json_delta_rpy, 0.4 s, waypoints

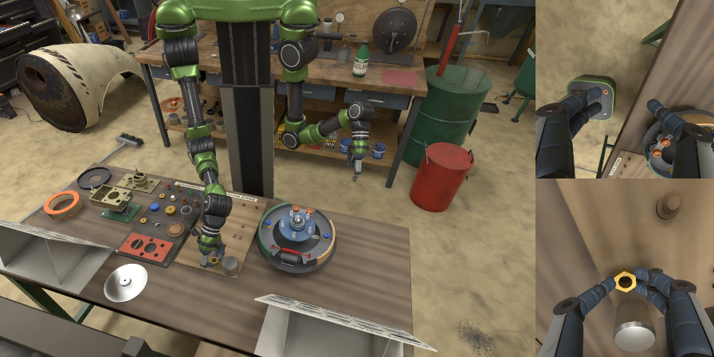R 639 -69 19, 1 0 -100, -90 44 -1, 22, tips 0 -20 145, 12 20 146, -12 19 147. L 306 454 168, 1 -1 -100, 100 0 1, 61, tips 0 40 145, 12 -39 147, -12 -39 147. Base. Camera 1254 166 998, -73 -4 -68, -4 100 -1

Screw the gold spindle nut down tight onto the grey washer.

{"right": {"position": {"x": -78.4, "y": 95.9, "z": 91.7}, "rotation": {"roll": 0.2, "pitch": 0.4, "yaw": 16.6}, "grip": 0.05, "thumb": {"thumb_x": 0.0, "thumb_y": 11.0, "thumb_z": -3.0}, "index": {"index_x": 0.0, "index_y": -7.6, "index_z": -2.0}, "middle": {"middle_x": 0.0, "middle_y": -10.0, "middle_z": -3.0}}, "left": {"position": {"x": -0.3, "y": 0.0, "z": 0.1}, "rotation": {"roll": -0.1, "pitch": 0.0, "yaw": 0.0}, "thumb": {"thumb_x": 0.0, "thumb_y": -0.1, "thumb_z": 0.1}, "index": {"index_x": 0.0, "index_y": -0.2, "index_z": 0.0}, "middle": {"middle_x": 0.0, "middle_y": -0.8, "middle_z": 0.0}}, "base": {"forward": -0.1, "left": -0.2, "turn_left": 0.0}}
